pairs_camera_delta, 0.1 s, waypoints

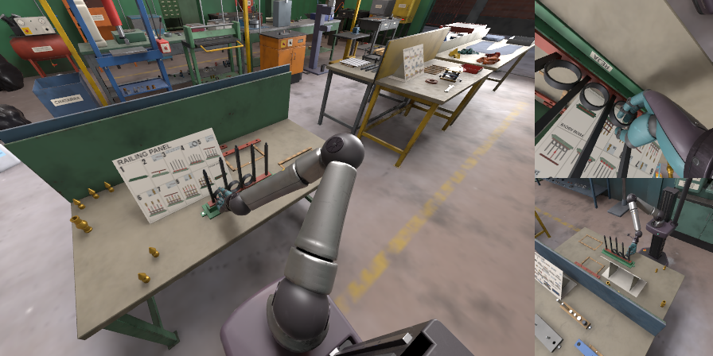R -201 61 850, -63 -50 60, 4 75 66, 16, tips 15 32 124, 24 62 125, 6 63 125, -10 40 62, -22 39 55. Base. Head -31 45. Camera 753, 0 -71 -71

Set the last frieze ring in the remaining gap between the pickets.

position x=+19 y=+0 z=-37 rotation rx=-0.1 ry=+0.2 rz=-0.2 grip=+1 thumb thumb_x=+0 thumb_y=+0 thumb_z=+0 index index_x=+0 index_y=+0 index_z=+0 middle middle_x=+0 middle_y=+0 middle_z=+0 ring ring_x=+0 ring_y=+0 ring_z=+4 little little_x=+0 little_y=+0 little_z=+2 | base forward=+0 left=+0 turn_left=+0.0 | head pan=+0.9 tilt=+0.2
